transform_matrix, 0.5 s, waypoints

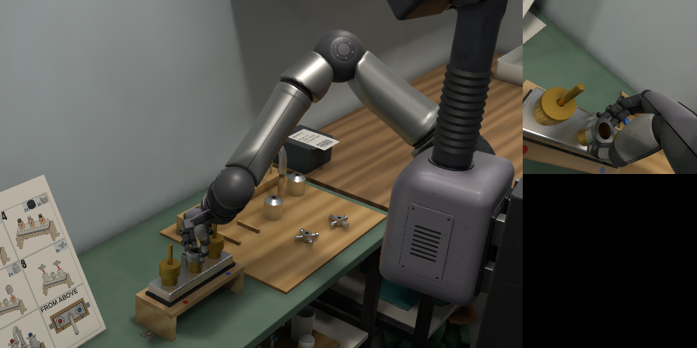R 466 56 128, 0 0 -100, 88 -48 -1, 28, tips 13 19 104, 20 59 105, 5 59 105, -9 36 47. Base. Camera -210 1127 928, 41 -79 -45, -87 -49 7
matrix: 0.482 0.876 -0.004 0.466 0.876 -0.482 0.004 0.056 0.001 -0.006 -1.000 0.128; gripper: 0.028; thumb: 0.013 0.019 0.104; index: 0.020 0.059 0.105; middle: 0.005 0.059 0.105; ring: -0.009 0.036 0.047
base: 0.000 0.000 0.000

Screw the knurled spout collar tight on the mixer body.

matrix: 0.740 0.672 -0.003 0.466 0.672 -0.740 -0.003 0.055 -0.004 0.001 -1.000 0.129; gripper: 0.037; thumb: 0.013 0.013 0.105; index: 0.020 0.065 0.105; middle: 0.005 0.065 0.105
